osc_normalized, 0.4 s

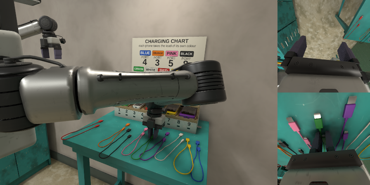R 529 -249 12, 0 0 -100, 15 -99 0, 14. L 400 366 358, 0 1 -100, 16 -99 -1, 94. Base. Camera -54 -552 383, 80 54 -24, 56 -82 3

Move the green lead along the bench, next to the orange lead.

[-0.061, -0.014, 0.326, 0.000, 0.000, 0.000, 0.74, 0.000, 0.000, 0.000, 0.000, 0.000, 0.000, -1.00, 0.000, 0.000, 0.000]
